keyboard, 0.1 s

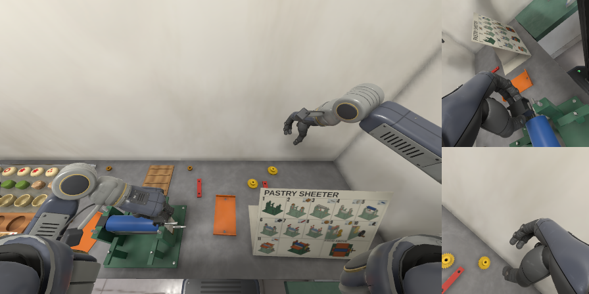R 269 388 401, 0 100 0, -18 0 98, 41, tips 15 19 125, 24 74 126, 6 75 126, -10 40 66, -21 39 59. L -194 489 143, 1 100 0, -100 1 0, 22, tips 15 -28 124, 24 -65 125, 6 -65 125, -10 -42 56, -22 -41 51. Base. Head 0 48. Camera 1529, 0 74 67, 100 0 0

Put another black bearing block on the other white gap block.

L> f2 x15
